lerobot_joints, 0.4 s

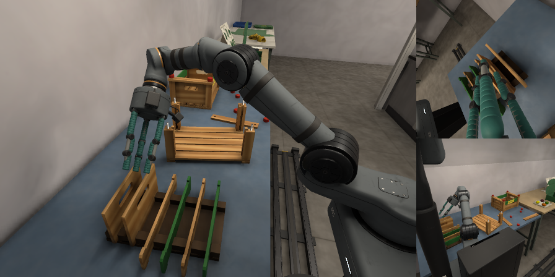R joints 18 1 51 54 4 115 -151, 655 12 982, -3 72 -69, 100 0 -4, 42. Torso joints 683. Base. Camera 395 383 1361, 17 -81 -56, -97 -23 3
{"j1.pos": 17.8, "j2.pos": 1.1, "j3.pos": 51.2, "j4.pos": 54.1, "j5.pos": 4.3, "j6.pos": 115.4, "j7.pos": -150.5, "grip.pos": 33, "t1.pos": 682.6, "forward.pos": 0.0, "left.pos": 0.0, "turn_left.pos": 0.0}

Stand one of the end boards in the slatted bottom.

{"j1.pos": 18.2, "j2.pos": -0.2, "j3.pos": 55.1, "j4.pos": 50.9, "j5.pos": 4.7, "j6.pos": 115.0, "j7.pos": -155.2, "grip.pos": 33, "t1.pos": 682.7, "forward.pos": 0.0, "left.pos": 0.0, "turn_left.pos": 0.0}
